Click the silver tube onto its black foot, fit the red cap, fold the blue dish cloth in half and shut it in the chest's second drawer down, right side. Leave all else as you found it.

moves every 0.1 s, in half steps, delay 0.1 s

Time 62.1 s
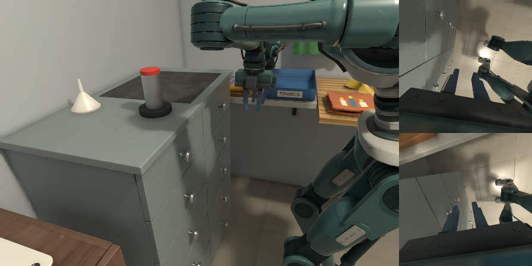C528 R557604510487599505593514465030e623518542 L540586450500600500593500465030e506513386

hold
hold
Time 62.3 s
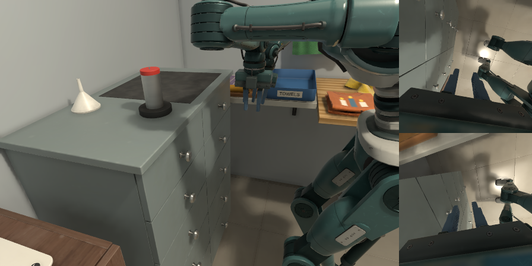C528 R557604510487599505593514465030e623518542 L540586450500600500593500465030e506513386

done
